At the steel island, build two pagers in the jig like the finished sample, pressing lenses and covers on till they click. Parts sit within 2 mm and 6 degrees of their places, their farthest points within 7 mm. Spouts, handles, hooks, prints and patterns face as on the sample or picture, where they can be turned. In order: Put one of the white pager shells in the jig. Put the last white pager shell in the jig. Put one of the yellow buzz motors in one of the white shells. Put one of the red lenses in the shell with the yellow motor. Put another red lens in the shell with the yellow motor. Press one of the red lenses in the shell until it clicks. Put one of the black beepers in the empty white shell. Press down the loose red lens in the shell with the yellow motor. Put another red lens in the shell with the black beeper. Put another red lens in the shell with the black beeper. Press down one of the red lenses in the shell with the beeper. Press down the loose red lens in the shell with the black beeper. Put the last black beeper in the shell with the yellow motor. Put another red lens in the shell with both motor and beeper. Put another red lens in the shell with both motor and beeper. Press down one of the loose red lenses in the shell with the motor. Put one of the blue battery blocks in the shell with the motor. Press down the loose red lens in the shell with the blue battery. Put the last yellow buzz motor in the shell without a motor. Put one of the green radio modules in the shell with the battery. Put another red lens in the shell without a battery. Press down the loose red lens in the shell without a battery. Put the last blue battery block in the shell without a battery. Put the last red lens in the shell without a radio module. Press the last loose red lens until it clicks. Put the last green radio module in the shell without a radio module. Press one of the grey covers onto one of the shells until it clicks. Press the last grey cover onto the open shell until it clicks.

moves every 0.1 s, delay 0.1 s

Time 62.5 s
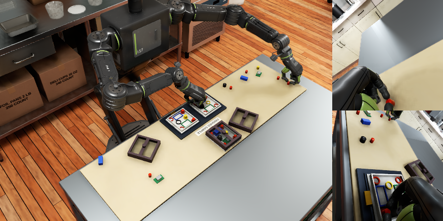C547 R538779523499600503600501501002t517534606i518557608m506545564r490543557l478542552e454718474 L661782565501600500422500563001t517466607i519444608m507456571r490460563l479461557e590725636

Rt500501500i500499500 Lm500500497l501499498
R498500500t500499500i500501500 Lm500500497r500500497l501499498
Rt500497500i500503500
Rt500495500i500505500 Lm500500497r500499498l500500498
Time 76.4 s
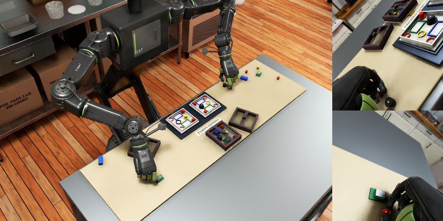C547 R486783426500600500536500407002t518534606i519557608m506545564r490542557l478541552e406716474 L579781560501600500464500593017t517475606i517431608m506456574r490460566l478461560e583716657

L500503501i501505500
Lt500498500i501505500
Li501505500
Lt500498500i500505500
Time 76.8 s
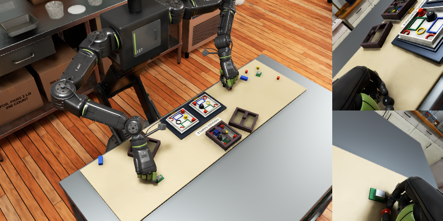C547 R486783426500600500536500407002t518534606i519557608m506545564r490542557l478541552e406716474 L579783560501600500464500593009t517470606i518437608m506456574r490460566l478461560e584716657

Lt500497500i500506500
Lt500501500i500501499
Lt501498499i501503498m500500499r500500499l501500499
Lt501497498i501503497m500500497r500500497l501500497
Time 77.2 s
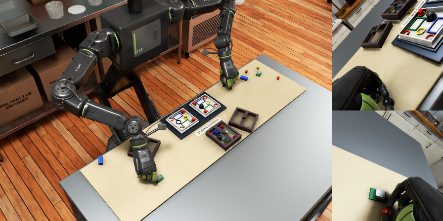C547 R486783426500600500536500407002t518534606i519557608m506545564r490542557l478541552e406716474 L579783560501600500464500593007t517470607i518440608m506456574r490460566l478461560e584716657

Lt501495498i501504498
Li501505498m500500497r500500497
Lt499497499m500500497r500500497l500500498
L499498500m500500497l500500498
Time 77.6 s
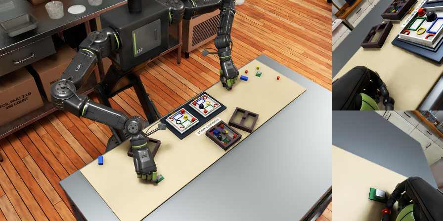C547 R486783426500600500536500407002t518534606i519557608m506545564r490542557l478541552e406716474 L579783560501600500464500593005t518468606i519440608m506456570r490460563l479461557e584716657

L497493499i500505498m500500497r500500497l500500498
L494488495m500500497r500500497l500499498
L485487486501501498500e510498480
L476487476501502497500m500499498r500499498l500499498
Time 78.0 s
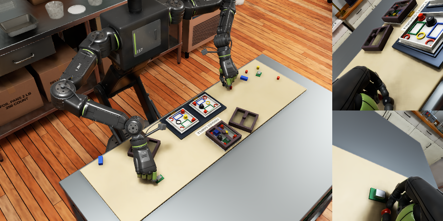C547 R486783426500600500536500407002t518534606i519557608m506545564r490542557l478541552e406716474 L577780558501600500464500593005t517468606i518440608m506456566r490460559l479460554e584716656

Rt499502499i501495497r500501500 L470488470501503497500
L467490467501503497500
L467491466501503497500m500500499r499499499
L467492466501503497500
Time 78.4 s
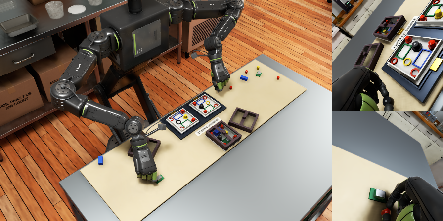C547 R486783426500600500536500407002t518534606i519557608m506545564r490542557l478541552e406716474 L566776546505600501467500594005t517468606i518440608m506455565r490459558l478459553e591717637

L466493466501502497500e503500438
L466494466501502497500e497499437
L467495466501503497500e490500438
L467495465500503497500e486501442
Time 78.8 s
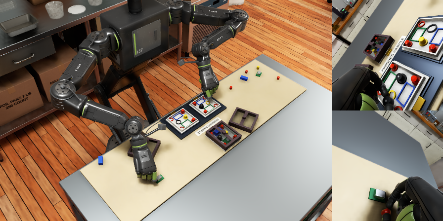C547 R486783426500600500536500407002t517534606i519557608m506545564r490543558l478541552e406716474 L551773531509600503471500596005t517468606i518440608m506456564r490458557l478459552e592718610

L466496465500503497500e482500444
L466497466500503497500e478500447
L467498467501503497500e475500451
L467498466500503497500e473499455
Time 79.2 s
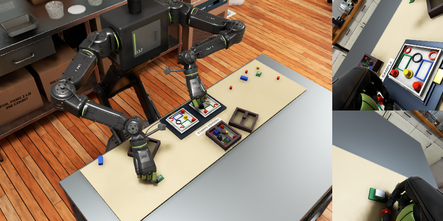C547 R486783426500600500536500407002t517534606i519557608m506545564r490543558l478541552e406716474 L537772514514599504475500597005t517468606i518440608m506456564r490458557l478459552e584718585

L467500466500503497500e469499457
L469502468500503497500
L476505475500502497500
L484508484
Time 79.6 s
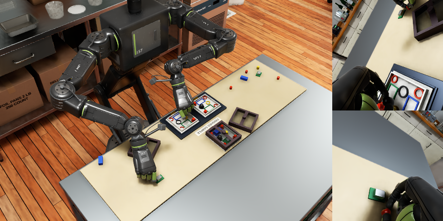C547 R486783426500600500536500407002t517534606i519557608m506545564r490543558l478541552e406716474 L521772497519598505480499598005t517468606i518440608m506456564r490458557l478459552e571718566

L492505493
L498501500499501500500
hold
hold
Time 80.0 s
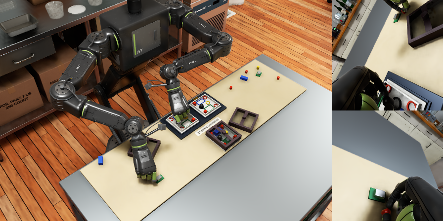C547 R486783426500600500536500407002t517534606i519557608m506545564r490543558l478541552e406716474 L518775494520598504480500598005t517468606i518440608m506456564r490458557l478459552e566720562

hold
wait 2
L501499502
hold
hold
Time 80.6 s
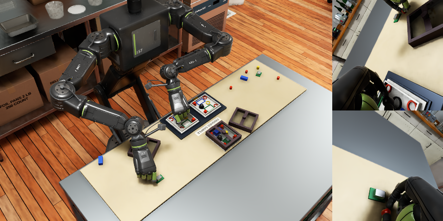C547 R486783426500600500536500407002t517534606i519557608m506545564r490543558l478541552e406716474 L518775494520598504481500598005t517468606i518440608m506456564r490458557l478459552e567720562

hold
L500504502
L499508502
L499507501
L500504501499500501500
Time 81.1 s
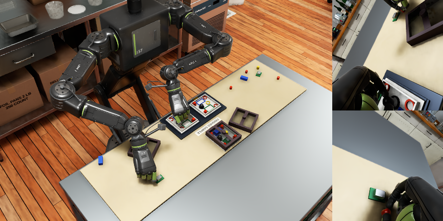C547 R486783426500600500536500407002t517534606i519557608m506545564r490543558l478541552e406716474 L518777495520598504481500598005t517468606i518440608m506456564r490458557l478459552e566721562

L500502501499500506500
L500500502498500511500
L501500502497500513500
L501500502497500512500e512506514
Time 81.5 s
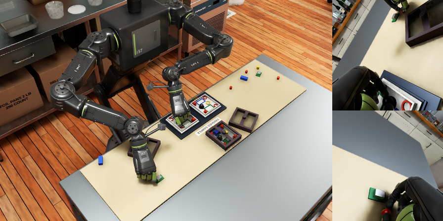C547 R486783426500600500536500407002t517534606i519557608m506545564r490543558l478541552e406716474 L517778494512599502481500598005t517468606i518440608m506456564r490458557l478459552e569724565

L501500502499500507500
hold
hold
hold
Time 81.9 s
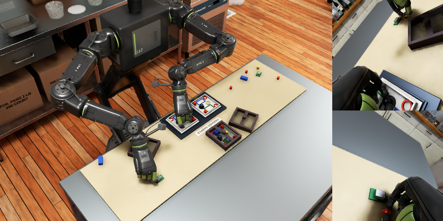C547 R486783426500600500536500407002t517534606i519557608m506545564r490543558l478541552e406716474 L517779494501600500481500598005t517468606i518440608m506456564r490458557l478459552e572725568

L500499501t500498499i501504498
R500498502 L500500501t500499500i500502500
R501493504500499500500 Lt500501500i500499500
R503487507500498501500 L500500502t500504501i499497500
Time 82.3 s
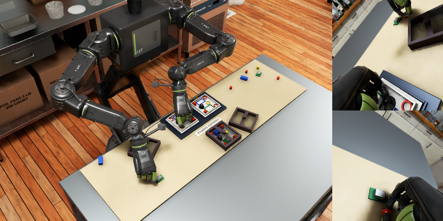C547 R486783426500600500536500407002t517534606i519557608m506545564r490543558l478541552e406716474 L517779494501600500481500598005t517468607i518440609m506456564r490458557l478459552e572725568

R510484518499494502500 L500499502t500506501i499495500
R518484530498490504500 L500497502i500496500
R522486538497488505500 L502491503t500501499i500496499m500501503r500500502l500500502
R524487542497487505500 L505488505500499500500i500498499m500500506r501502503l500500503
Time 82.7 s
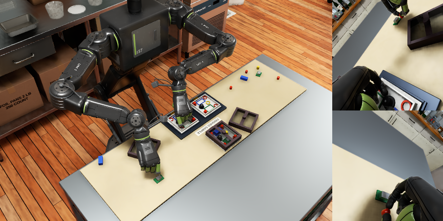C547 R490778433497600499544500410002t517534606i519557608m506545564r490543558l478541552e407714473 L517779494501600500481500598013t517473608i517435609m506456564r490458557l478459552e572725568

R525489544497486505500 L513488514500498500500i500499499m500500506r500501506l500501503
R525491544497485505500e520494495 L523491524500496500500m500500506
R525492545497485505500e524493495 L532493533500495500500m500501504r500500504l500500502
R525493545496486504500 L537494538500494500500m500500503l501500502
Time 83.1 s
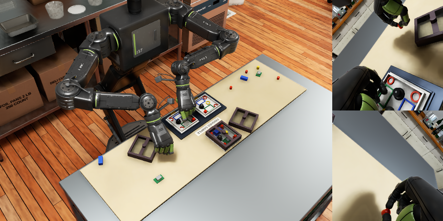C547 R500774449491599493560500420002t517534606i519557608m506545564r490543558l478541552e414712471 L521775498501600500478500598013t517473606i517433608m506456570r490460562l478460555e577723574

R525495544496486504500 L539496540500494500500m500500502r500500502
R525496544496486504500 L538497540500494500500l500500502
R524498544496485504500 L538498539501494500500r500500501l500500502e519496551
R523501542496486503500 L538498539501494500500e516493554
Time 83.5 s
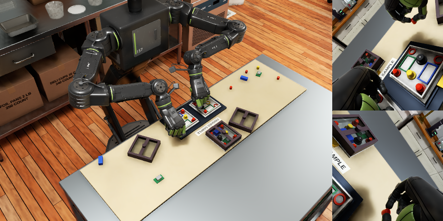C547 R512771471487598484577500437002t517534606i519557608m506545564r490543558l478541552e427710470 L540773517501600500469500595013t517473606i518433608m506457574r490460565l478460558e588722594

R518505533497489502500e530499502 L538498539500494500500l501501501e511492556
R512507522498493501500 L538498539500494500500
R505505511499497500500 L538499538501494500500
R500502503499499500500 L537500538501493500500
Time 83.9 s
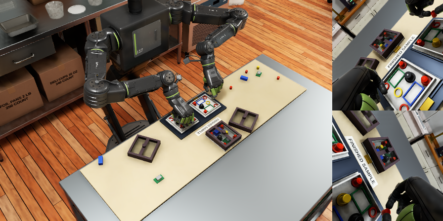C547 R520773485486596477587500451002t517534606i519557608m506545564r490543558l478541552e439710470 L557772534501600500460500592013t517473606i518433608m506457574r490460566l479461559e592719619

L537500537500493500500
L538501537500494500500
L538501538500494500500
L538501538500494500500
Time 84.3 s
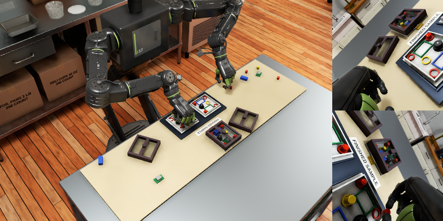C547 R521774485487596476587500452002t517534606i519557608m506545564r490543558l478541552e440711471 L575773551501600500451500587013t517473606i518433608m506457574r490460566l479461559e589717645

L538502538500494500500
R499499500 L537503538500494500500
L537503537500493500500
L537503536500493500500
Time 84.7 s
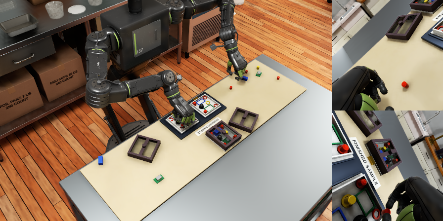C547 R521774485487596476587500452002t517534606i519557608m506545564r490543558l478541552e440711471 L592774568501600500443500582013t517473606i518433608m506457574r490460566l479461559e579714665

Rt501503499 L536504535500494500500
L533506533500495499500
L523508524500496499500
L513508513
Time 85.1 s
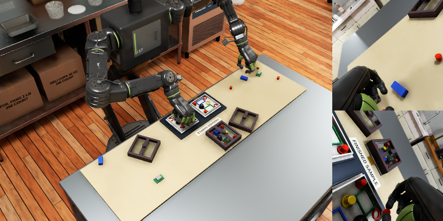C547 R521774485487596476587500452002t518534606i519557608m506545564r490543558l478541552e440711471 L607776582500600500437500577013t517473606i518433608m506457574r490460566l479461559e571711675

L505505505500499500500
hold
hold
hold
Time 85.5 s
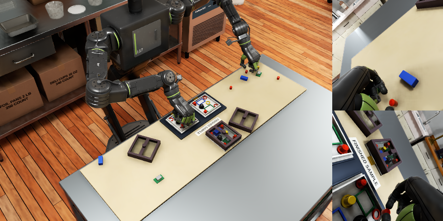C547 R521774485487596476587500452002t518534606i519557608m506545564r490543558l478541552e440711471 L612779588501600500434500575013t517473606i518433608m506457574r490460566l479461559e570710676

hold
L498498500
R498499499 L497498499
R497500499
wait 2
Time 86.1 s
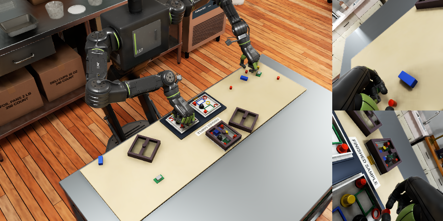C547 R521774485487596476587500452002t518534606i519557608m506545564r490543558l478541552e440711470 L612779588501600500434500575013t517473606i518433608m506457574r490460566l479461559e570710676

hold
R499505500 L499504500
R499511501 L499508500t500495500i500505500
R499510501 L499506500
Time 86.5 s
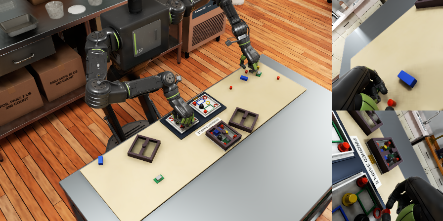C547 R520776485487596476587500452002t518534606i519557608m506545564r490543558l478541552e440711470 L612781588501600500434500575013t517472606i518433608m506457574r490460566l479461559e571710675

R499506500502500499500 L499502500i500505500
R499502500507500496500 Li501505500
R498500499513500493500 Li501505500
R497500498515500492500 Lt501499500i501505500
